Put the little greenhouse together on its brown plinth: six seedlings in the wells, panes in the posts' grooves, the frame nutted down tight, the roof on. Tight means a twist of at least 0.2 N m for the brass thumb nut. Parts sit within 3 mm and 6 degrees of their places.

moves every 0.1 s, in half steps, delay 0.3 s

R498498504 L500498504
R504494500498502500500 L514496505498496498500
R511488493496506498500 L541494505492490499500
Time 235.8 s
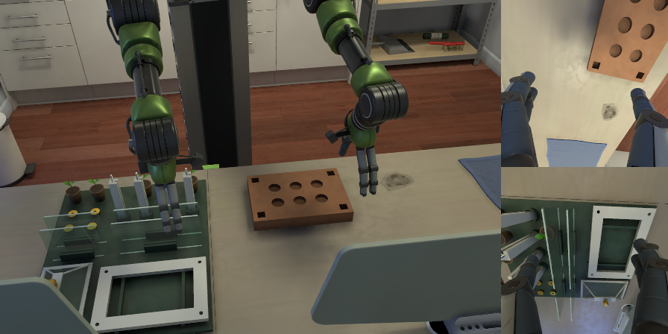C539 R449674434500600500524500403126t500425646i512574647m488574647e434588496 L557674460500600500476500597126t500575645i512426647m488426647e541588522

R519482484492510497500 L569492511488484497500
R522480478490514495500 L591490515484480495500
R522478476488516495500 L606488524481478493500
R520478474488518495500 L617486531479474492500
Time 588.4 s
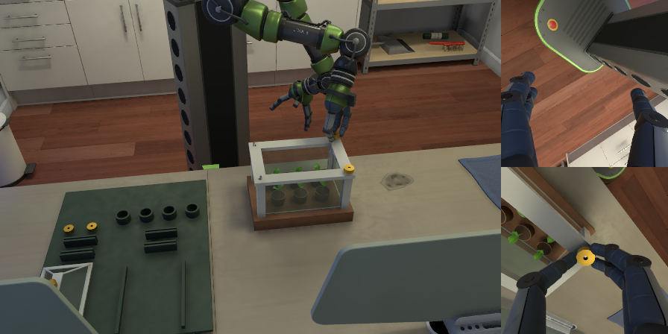C539 R551678504501600500572499569016t500483644i512516645m488516645e484598541 L530734613469594514414466538126t500575645i512426647m488426647e525612616

R496496501502634501500
R496498501502634501500
R496498501502636500500
R496498501502636500500
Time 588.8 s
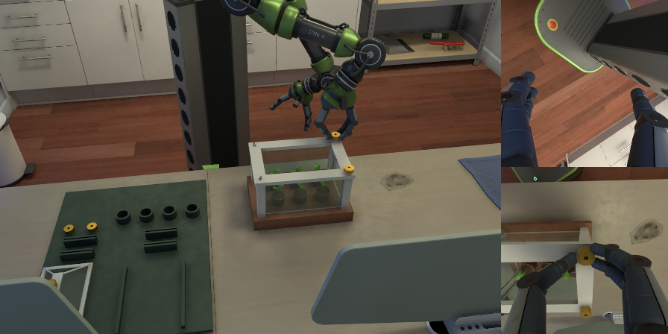C539 R551678504501600499600499498016t500483644i512516645m488516646e494590533 L530734613469594514414466538126t500575645i512426647m488426647e525612616

R496496501504636499500
R497498503503634497500
R497498503503634497500i500494498m500494498
R497498503501634498500
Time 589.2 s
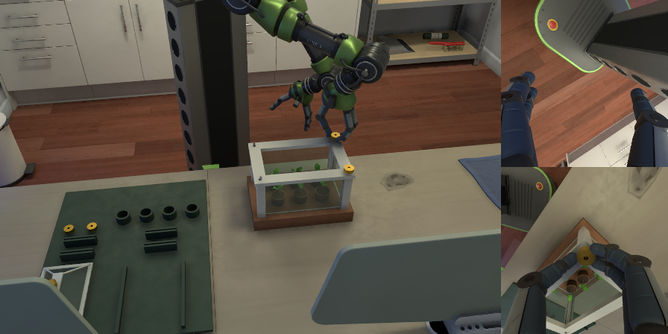C539 R551678503499600498569499427016t500483644i512516645m488516646e492589528 L530734613469594514414466538126t500575645i512426647m488426647e524612616

R497498503501636498500
R497498503501636496500
R499498502501636496500
R499496502501634496500
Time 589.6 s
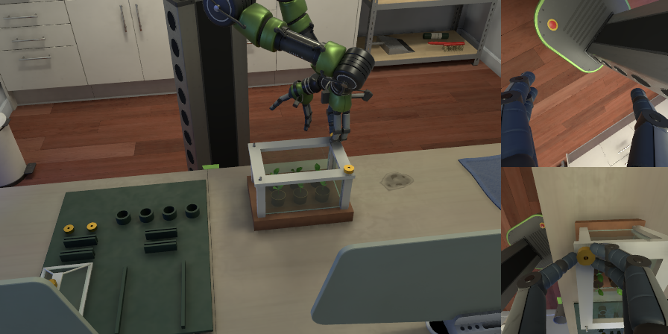C539 R551678503498600498497498400016t500483644i512516645m488516646e480598529 L530734613469594514414466538126t500575645i512426647m488426647e524612616

R499496502501634496500
R499498502501634496500
R499498502499634494500
R497498503499630494500
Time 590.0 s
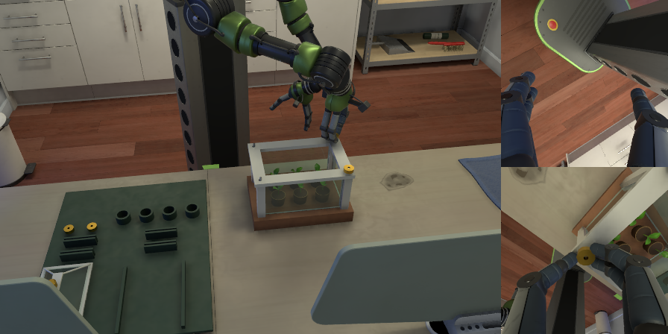C539 R551678503498600499427498432016t500483644i512516645m488516646e467605537 L530734613469594514414466538126t500575645i512426647m488426647e525612616

R497496503497624497500
R499496502497600497500
R500496502497560497500
hold
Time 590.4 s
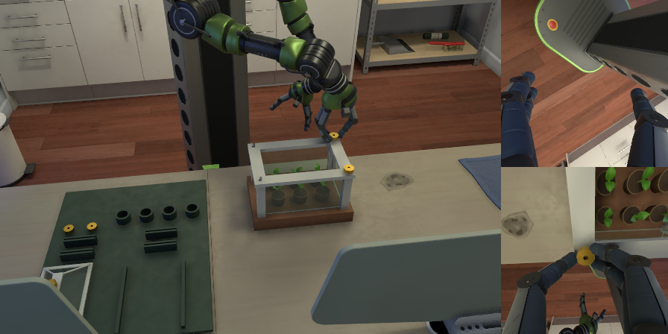C539 R551678503498600500400498502016t500483644i512515645m488515645e458609544 L530734613469594514414466538126t500575645i512426647m488426647e525612616

hold
R500496500500502498500t500505499i500497500m500498500
hold
Rt500504499i500498500
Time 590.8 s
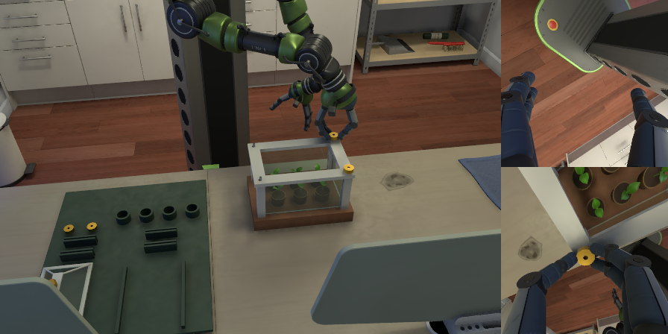C539 R551678504499600500404500528016t500483644i512515645m488515645e457610545 L530734613469594514414466538126t500575645i512426647m488426647e525612616

R497498503500496500500t500501499i500499499m500499499
R497498503500486500500t500499499i500500499m500500499
R496498501500456500500t500498499i500502499m500502499
R498496500500422500500t500497500i500503500m500503500
R498496500500392500500
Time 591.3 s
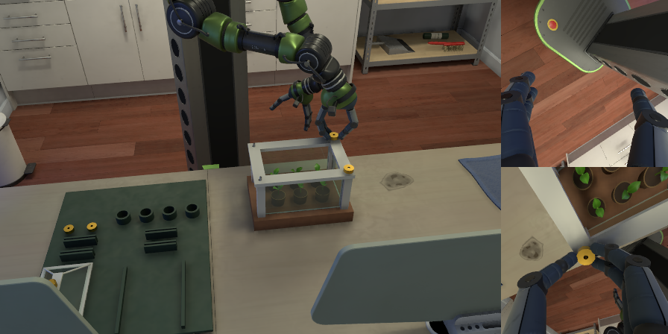C539 R551678504500600500404500527017t500482645i512516646m488516646e457610545 L530734613469594514414466538126t500575645i512426647m488426647e525612616

R498496500500376500500i500502500
R500496500502368500500
R502496500502366500500i500502500m500502500
R502496501502366500500t500499500m500503500
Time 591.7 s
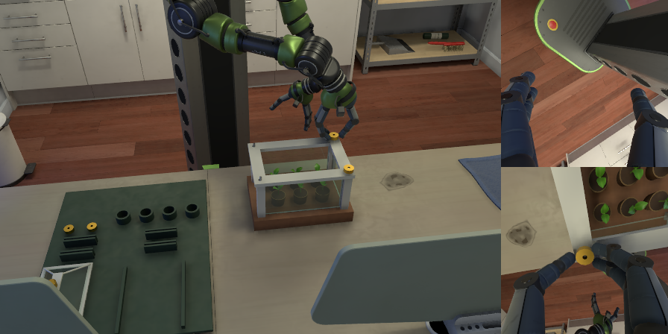C539 R550678504499600499402499481023t500479645i512519646m488518646e460608542 L530734613469594514414466538126t500575645i512426647m488426647e525612616

R500496502502366500500i500502501m500503501
R499496502502364500500t500499501
R499496502502364501500t500499501
R499498502502366501500i500501500m500501500
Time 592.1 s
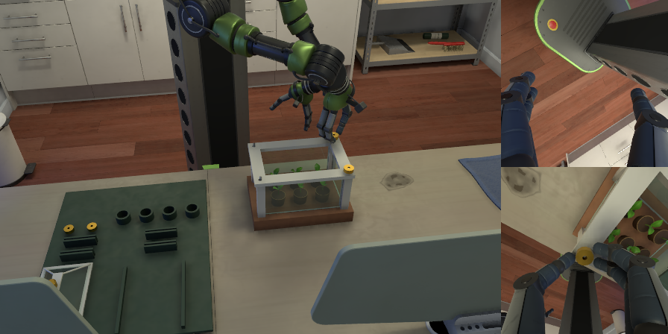C539 R551678503500600498444499417025t500478645i512521646m488520646e471603534 L530734613469594514414466538126t500575645i512426647m488426647e525612616

R499498502501366504500t500499500
R496498501501366504500
R497496503500366502500
R497496503500366502500
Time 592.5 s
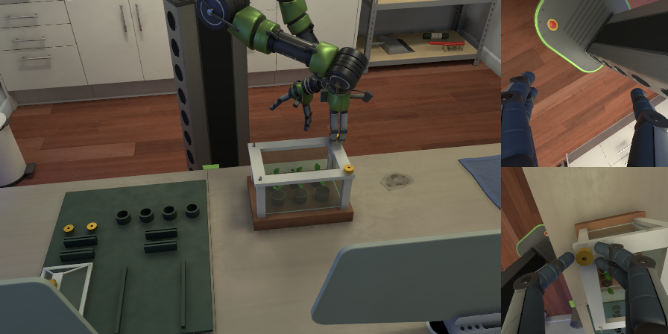C539 R551678503501600499520499402028t500477646i512522647m488522646e484594528 L530734613469594514414466538126t500575645i512426647m488426647e525612616

R497496503499364502500
R497496503499364502500
R496498501499364502500
R496498501499366502500
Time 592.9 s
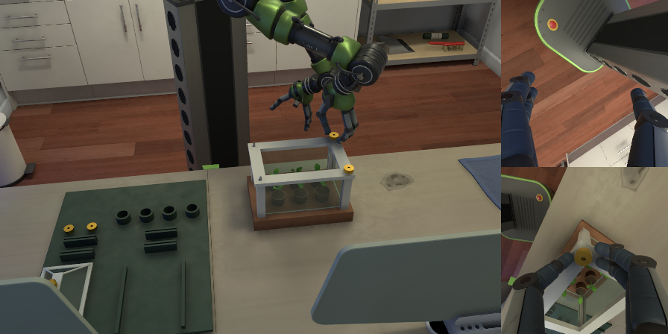C539 R551678504501600500584499445029t500476645i512522646m488522646e494588529 L530734613469594514414466538126t500575645i512426647m488426647e524612616

R496498501498366500500
R496498501498366500500
R496498501498366500500
R496498501498364500500
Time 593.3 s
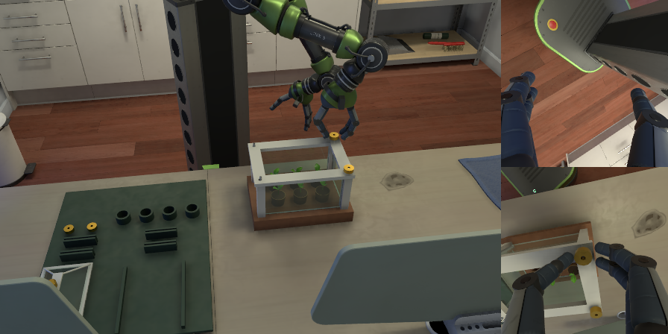C539 R551677504500600501598500522029t500476645i512522646m488522646e491593536 L530734613469594514414466538126t500575645i512426647m488426647e524612616

R496498501498364499500
R496500501498364499500
R496500499498366499500
R496498501498366499500
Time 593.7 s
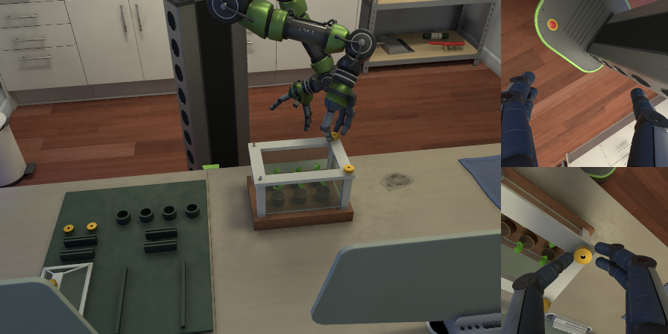C539 R551677504499600501553499585029t500476645i512522646m488522646e479601543 L530734613469594514414466538126t500575645i512426647m488426647e525612616

R496498501499366496500
R498498500499370496500
R500498498499376496500
R501498498499398496500
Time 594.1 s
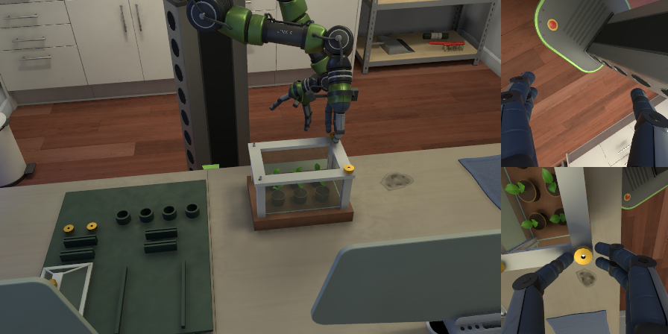C539 R551677504498600501476499597029t500476645i512522646m488522646e465608546 L530734613469594514414466538126t500575645i512426647m488426647e525612616

R501496498499436496500
hold
hold
R499500502501498498500
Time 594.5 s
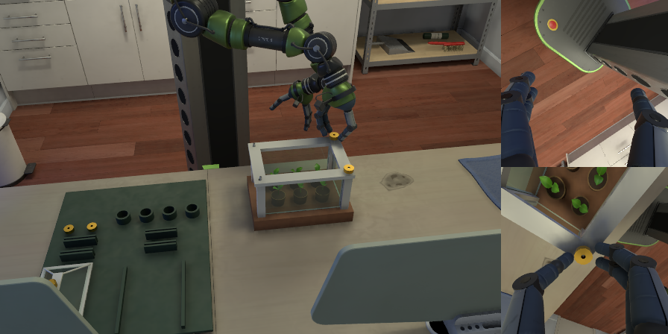C539 R551678504499600500420499560029t500476645i512522646m488522646e458609547 L530734613469594514414466538126t500575645i512426647m488426647e525612616

hold
hold
R496502501500502500500t500503500i500497500m500497500
R496504501500504500500t500511500i500490500m500490500
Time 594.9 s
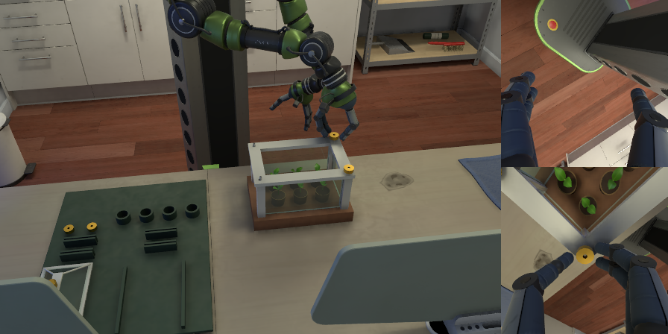C539 R551677504500600499416500554029t500476645i512522646m488522646e457610547 L530734613469594514414466538126t500575645i512426647m488426647e525612616

R496504501500510500500t500503499i500498499m500498499
R498502500500520500500t500502500i500498500m500498500
R496500501500550500500t500498500m500496500
R497498503500584500500i500501501m500497501
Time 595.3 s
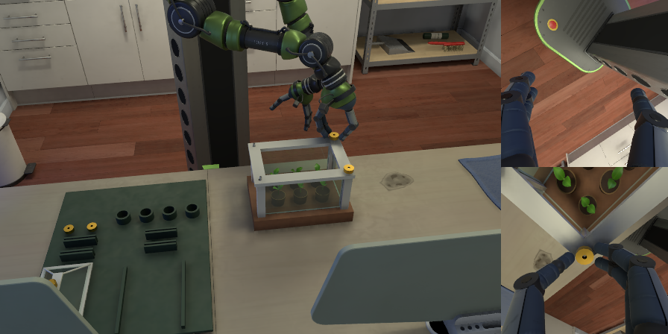C539 R551678504500600500417500555020t500481646i512518647m488518646e457610547 L530734613469594514414466538126t500575645i512426647m488426647e525612616

R498498500500612500500i500501500m500496500
R498498500498626500500t500503499i500499500m500500499
R500498500498632500500t500508497i500495498m500497498
R500498500498634500500t500511496i500492498m500494498
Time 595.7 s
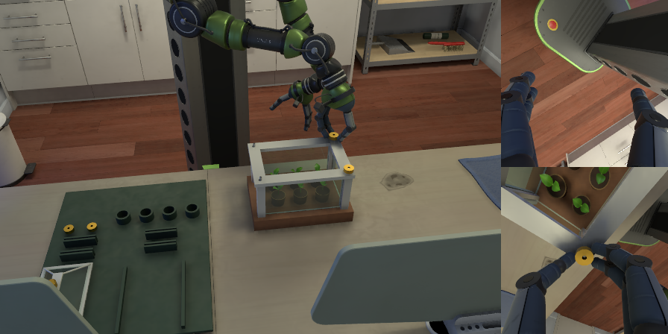C539 R551678504500600501439499579021t500479646i512519647m488515647e461609547 L530734613469594514414466538126t500575645i512426647m488426647e525612616

R500498500498634500500t500512496i500492497m500494498
R500496500498634500500t500510497i500494498m500494498
R498496500498634500500m500494498
R498496500498634500500
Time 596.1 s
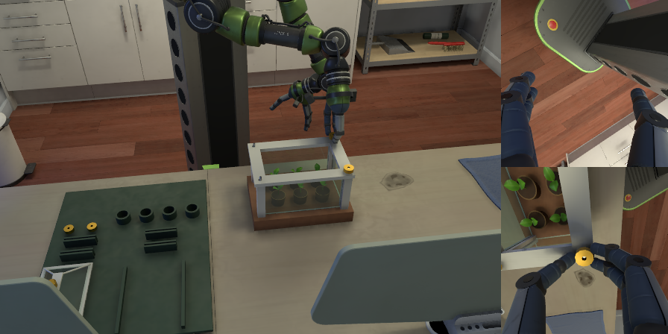C539 R551679504500600501511499599017t500481645i512516646m488514646e473604544 L530734613469594514414466538126t500575645i512426647m488426647e525612616

R498496500500634502500t500508497i500495498
R498496500500632502500t500509497
R498496500500632502500t500506498i500497499m500496499
R496496501500632500500
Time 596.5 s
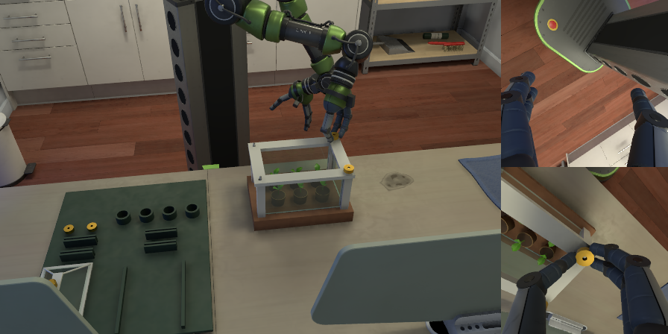C539 R551679504501600500579499561016t500482645i512515646m488514646e487596539 L530734613469594514414466538126t500575645i512426647m488426647e525612616

R496496499500634500500
R496496499502634500500i500496499m500495498
R496496499502634500500
R496496499502634500500t500507498i500495499m500494498
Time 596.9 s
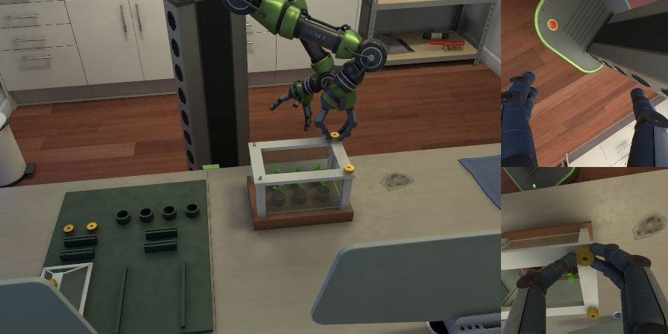C539 R551679504501600499599499488016t500482645i512516646m488514646e494589531 L530734613469594514414466538126t500575645i512426647m488426647e524612616

R496496501502634500500t500509497i500494498m500493497
R496496501502634500500
R496496501501634498500i500493498m500492497
R496496501500634498500t500509497
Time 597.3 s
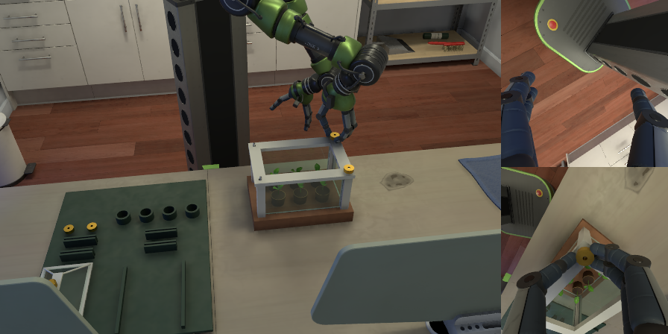C539 R551678504500600499561499421016t500482645i512516646m488514646e489591527 L530734613469594514414466538126t500575645i512426647m488426647e524612616

R496496501500634498500
R496496501500634498500
R496496501500634498500
R498496500499634496500
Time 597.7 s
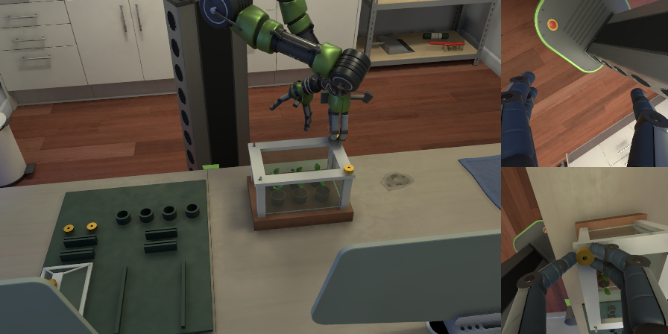C539 R551678503499600499487499401016t500482645i512516646m488514646e476600531 L530734613469594514414466538126t500575645i512426647m488426647e524612616

R499496502499634496500
R499496502497634497500
R499496502497630497500
R498496500495624497500
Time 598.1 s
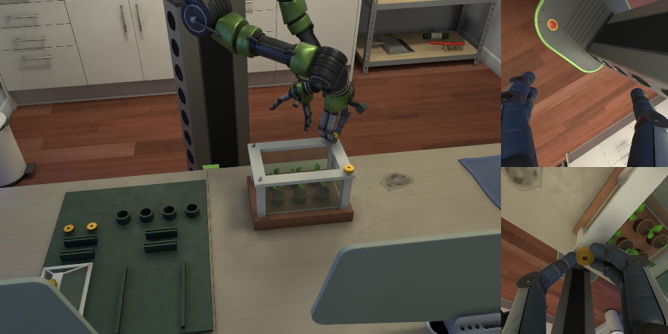C539 R551678503498600500420499440016t500482645i512516646m488514646e464607539 L530734613469594514414466538126t500575645i512426647m488426647e524612616

R500496500497598495500
R500496500495560495500
hold
hold
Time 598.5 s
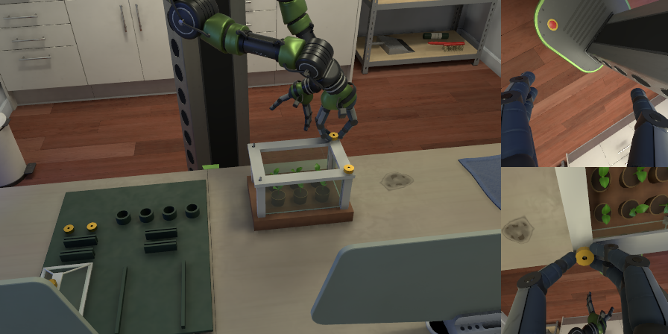C539 R551678504498600501401498511016t500482645i512515646m488513646e457609545 L530734613469594514414466538126t500575645i512426647m488426647e525612616

Rt500506498i500496499m500496499
R498496500500500500500
hold
Rm500495498
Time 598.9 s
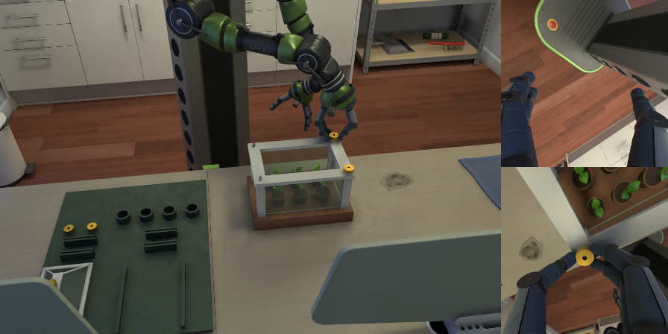C539 R551678504500600500404500529016t500482645i512515646m488513646e457610546 L530734613469594514414466538126t500575645i512426647m488426647e525612616

Rt500505499i500497499m500496499
R498496500498496500500t500502500i500499500m500499500
R498496500498486500500t500499500i500501500m500501500
R498496500500456500500t500498500i500502500m500502500
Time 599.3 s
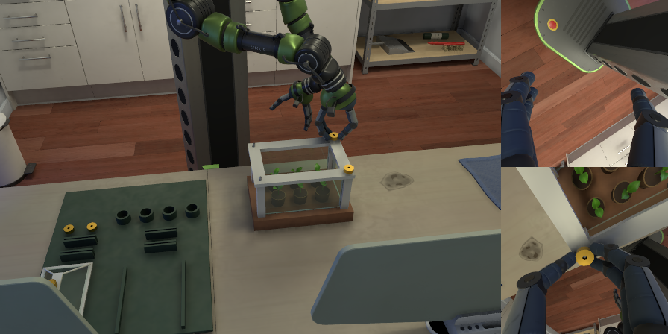C539 R551678504500600500404500529016t500481645i512516646m488514646e457610546 L530734613469594514414466538126t500575645i512426647m488426647e525612616

R496496501500422500500t500497500i500503500m500504500
R498496500500392500500t500496500i500504500m500504500
R498496500502376500500
R500496500502368500500
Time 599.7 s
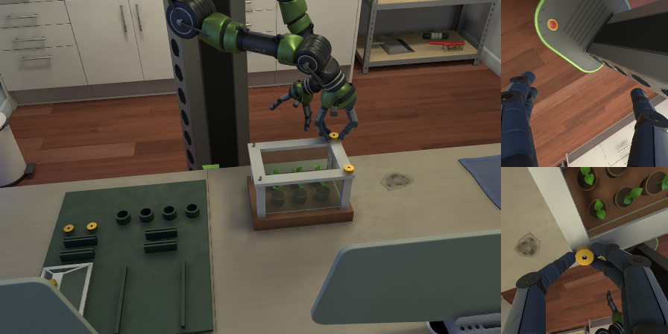C539 R551678504499600499400499507021t500479646i512518647m488516646e457609544 L530734613469594514414466538126t500575645i512426647m488426647e525612616

R502494500502366500500i500502500m500503500
R500496502502364500500t500501500m500503500
R500496502502364500500m500503500
R499498502502364501500i500501500
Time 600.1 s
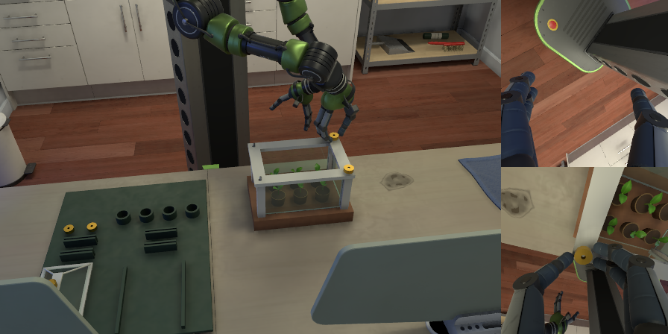C539 R550678503499600499422499438027t500476646i512521647m488519646e465606538 L530734613469594514414466538126t500575645i512426647m488426647e525612616

R499498502502366501500
R499498502500366502500t500499500
R497496503500366502500
R497496503501366504500
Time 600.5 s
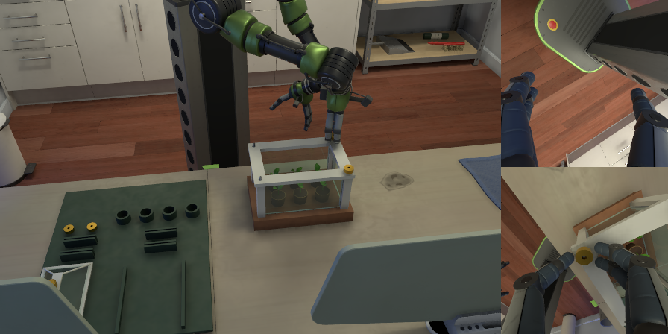C539 R551678503501600499490499400028t500477646i512522647m488522646e478599530 L530734613469594514414466538126t500575645i512426647m488426647e525612616

R497496503501366504500
R496498501499364504500
R496498501499364502500
R497498503499364502500
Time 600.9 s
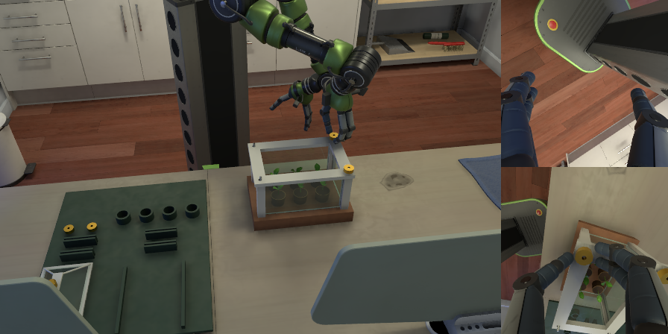C539 R551678503501600500564499423029t500476646i512522647m488522646e490590527 L530734613469594514414466538126t500575645i512426647m488426647e525612616

R497498503499366502500
R496498501499366502500
R496498501498366500500
R496498501498364500500
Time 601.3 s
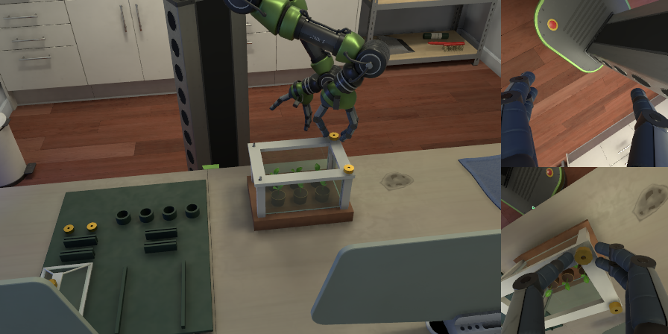C539 R551678504501600500600499492029t500476646i512522647m488522646e494589532 L530734613469594514414466538126t500575645i512426647m488426647e524612616

R496498501498364500500
R496498501498364500500
R496498501498366500500
R496498501498366499500
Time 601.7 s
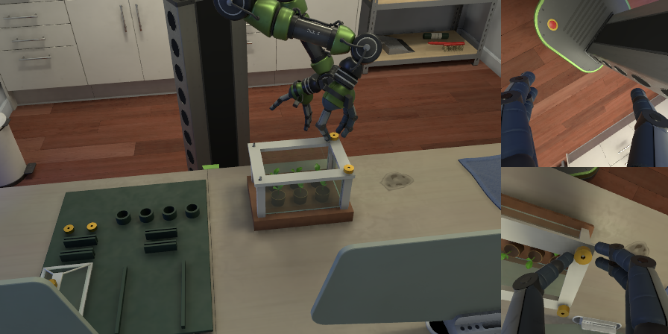C539 R551678504500600501575499566029t500476646i512522647m488522646e485597540 L530734613469594514414466538126t500575645i512426647m488426647e524612616

R496498499498366499500
R496500499498364499500
R496500499500364498500
R498498500499370496500
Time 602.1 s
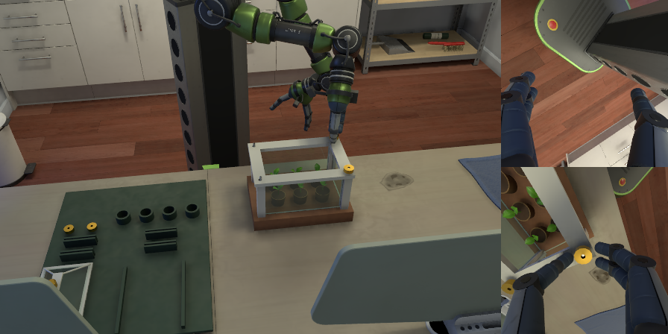C539 R551678504499600501506499600029t500476646i512522647m488522646e471605545 L530734613469594514414466538126t500575645i512426647m488426647e525612616

R500496500501376496500
R500496498499398494500
R501496498499436494500
hold
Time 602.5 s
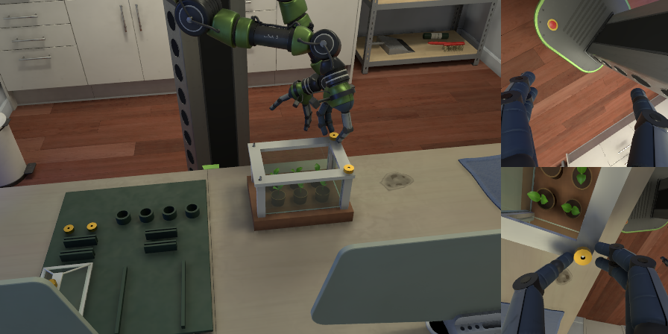C539 R550678504498600500434498575029t500476646i512522647m488522646e460609547 L530734613469594514414466538126t500575645i512426647m488426647e525612616

hold
hold
hold
R496504501500502500500t500504500i500496500m500497500
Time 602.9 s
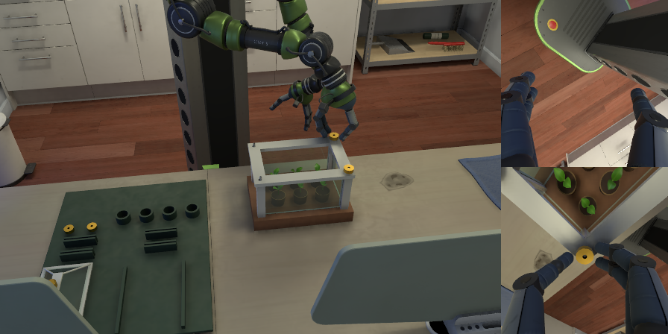C539 R551677503500600499416500554029t500476646i512522647m488522646e457610547 L530734613469594514414466538126t500575645i512426647m488426647e525612616

R496506501500504500500t500511500i500494500m500490500
R496506501500508500500t500508500
R499502502500520500500t500500499i500494500m500495500
R497502503500550502500t500498499i500494500m500501500
R497502503500584500500t500506498i500498499m500497499
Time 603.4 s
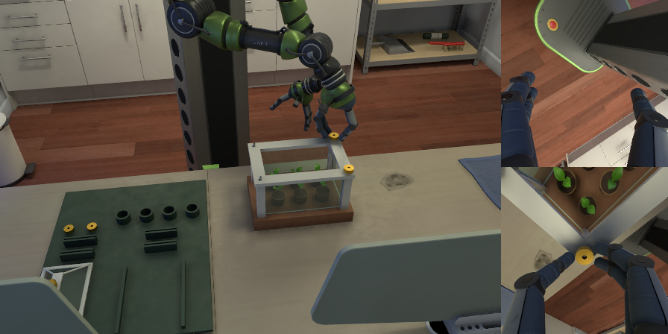C539 R551678503500600499416501555020t500481646i512519647m488517647e457610547 L530734613469594514414466538126t500575645i512426647m488426647e525612616

R499500502500612500500t500512497i500498498m500494498
R500498502500626498500t500516496i500496498m500491497
R500498500498632500500i500494498
R498498500498634500500t500512496
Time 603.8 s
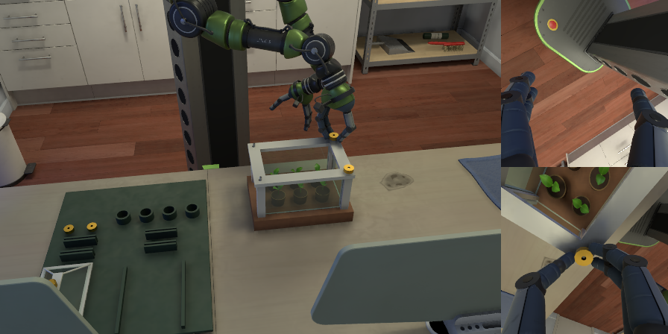C539 R550679504500600500438499579018t500480645i512514647m488516647e461609547 L530734613469594514414466538126t500575645i512426647m488426647e525612616

R499498502498634500500i500493497m500491497
R499498502498634500500
R498498500500634502500
R498496500500634502500
